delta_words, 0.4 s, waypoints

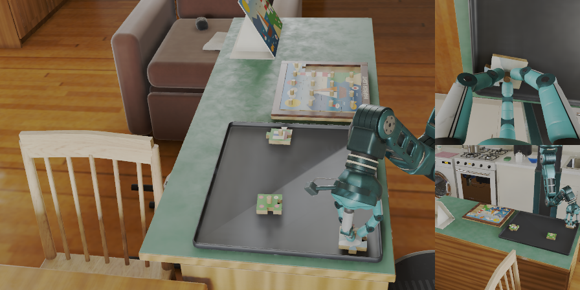R 224 847 869, 0 100 0, 52 0 85, 13, tips 0 -15 153, 12 7 152, -14 8 152. Base. Camera 879, -4 57 82, 100 7 0

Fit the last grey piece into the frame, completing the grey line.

R right 0 close 13t500507496i491494495m509495495 B500500500
